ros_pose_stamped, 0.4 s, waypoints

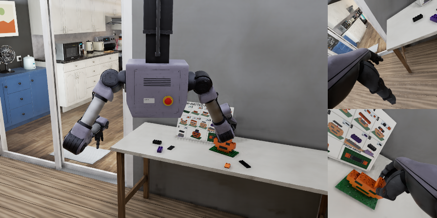R 504 -510 157, 0 0 -100, 77 -64 0, 25, tips 14 27 124, 22 67 125, 5 67 125, -12 43 56, -28 40 51. L 330 348 148, 0 0 -100, -100 0 0, 96, tips 15 12 123, 26 -105 124, 5 -106 125, -16 -106 122, -40 -102 103. Base. Camera -1429 30 929, 95 -5 -30, -4 -100 2
right_pose: {position: {x: 0.5041, y: -0.5103, z: 0.1569}, orientation: {x: 0.905, y: 0.425, z: -0.002, w: 0.001}}
right_gripper: {position: 0.0254}
right_thumb: {thumb_x: 0.0144, thumb_y: 0.0270, thumb_z: 0.1241}
right_index: {index_x: 0.0223, index_y: 0.0674, index_z: 0.1250}
right_middle: {middle_x: 0.0050, middle_y: 0.0675, middle_z: 0.1248}
right_ring: {ring_x: -0.0117, ring_y: 0.0426, ring_z: 0.0560}
right_little: {little_x: -0.0277, little_y: 0.0397, little_z: 0.0510}
left_pose: {position: {x: 0.3305, y: 0.3483, z: 0.1478}, orientation: {x: -0.708, y: 0.707, z: 0.000, w: 0.000}}
left_gripper: {position: 0.0960}
left_thumb: {thumb_x: 0.0150, thumb_y: 0.0120, thumb_z: 0.1231}
left_index: {index_x: 0.0259, index_y: -0.1054, index_z: 0.1244}
left_middle: {middle_x: 0.0050, middle_y: -0.1062, middle_z: 0.1253}
left_ring: {ring_x: -0.0161, ring_y: -0.1064, ring_z: 0.1217}
left_little: {little_x: -0.0397, little_y: -0.1020, little_z: 0.1032}
base: {forward: 0.0000, left: 0.0000, turn_left: 0.000}

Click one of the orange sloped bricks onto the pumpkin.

right_pose: {position: {x: 0.5038, y: -0.5087, z: 0.1562}, orientation: {x: 0.905, y: 0.425, z: -0.002, w: 0.001}}
right_gripper: {position: 0.0107}
right_thumb: {thumb_x: 0.0187, thumb_y: 0.0604, thumb_z: 0.1105}
right_index: {index_x: 0.0213, index_y: 0.0499, index_z: 0.1193}
right_middle: {middle_x: 0.0050, middle_y: 0.0510, middle_z: 0.1180}
right_ring: {ring_x: -0.0116, ring_y: 0.0426, ring_z: 0.0559}
right_little: {little_x: -0.0273, little_y: 0.0394, little_z: 0.0513}
left_pose: {position: {x: 0.3301, y: 0.3499, z: 0.1481}, orientation: {x: -0.707, y: 0.707, z: 0.000, w: 0.000}}
base: {forward: -0.0068, left: -0.0365, turn_left: -0.019}
